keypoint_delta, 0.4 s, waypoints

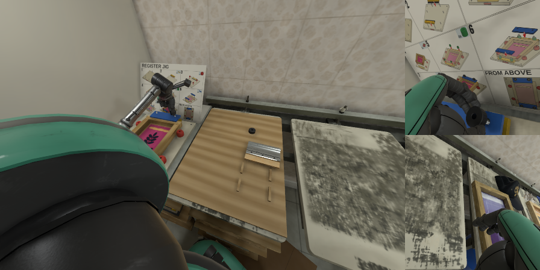R 537 334 -67, 4 100 1, 72 -3 69, 96, tips 15 -12 123, 21 106 124, 4 106 125, -13 107 122, -28 104 102. L -190 399 604, 0 100 -1, 34 0 -94, 22, tips 16 -28 124, 24 -66 125, 5 -65 125, -10 -42 56, -22 -41 51. Base. Head 45 38. Camera 1287, -5 69 72, 100 8 0

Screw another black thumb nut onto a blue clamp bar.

R500500500500500500500500501t500500500 L508499497494500513504500485t504465484i497519493m500518492r500500500l500500500 B500500500 E500500
